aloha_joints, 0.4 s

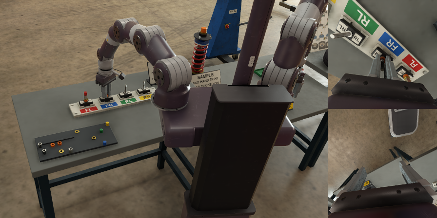R joints 40 17 21 127 0 14 -40, 269 -366 229, 0 0 -100, 0 100 0, 94. L joints 27 71 17 54 0 37 23, 507 417 54, 0 0 -100, -77 64 0, 15. Torso joints 889. Base. Camera -859 378 1013, 78 -15 -60, -12 -99 9
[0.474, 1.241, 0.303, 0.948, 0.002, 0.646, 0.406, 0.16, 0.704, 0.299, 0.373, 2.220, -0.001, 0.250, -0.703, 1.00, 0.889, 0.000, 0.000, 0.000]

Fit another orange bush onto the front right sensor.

[0.472, 1.264, 0.299, 0.932, 0.002, 0.643, 0.408, 0.00, 0.701, 0.301, 0.372, 2.218, -0.005, 0.252, -0.696, 1.00, 0.888, 0.000, 0.000, 0.000]
